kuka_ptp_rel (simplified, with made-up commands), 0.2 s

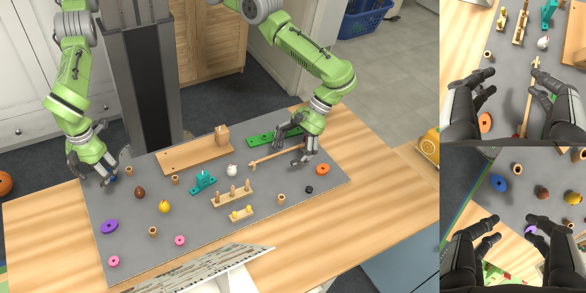R joints 13 -16 89 25 42 -121 -15, 503 -296 129, 0 0 -100, 73 68 0, 44, tips 18 -30 146, 18 30 146, -18 29 147, -18 -29 147. L joints 17 30 49 1 64 -102 24, 635 223 108, 10 -53 -84, -97 -22 2, 60, tips 18 38 147, 18 -38 146, -18 -38 146, -18 38 147. Torso joints 766. Base. Camera 1131 -249 869, -59 30 -75, 43 90 2

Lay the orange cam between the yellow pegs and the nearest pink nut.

R: PTP_REL {A1 0.00, A2 0.05, A3 -0.04, A4 -0.03, A5 -0.01, A6 0.01, A7 0.00}
R: GRIP(43.3)
L: PTP_REL {A1 1.72, A2 -6.99, A3 7.03, A4 1.06, A5 -1.22, A6 6.56, A7 6.03}
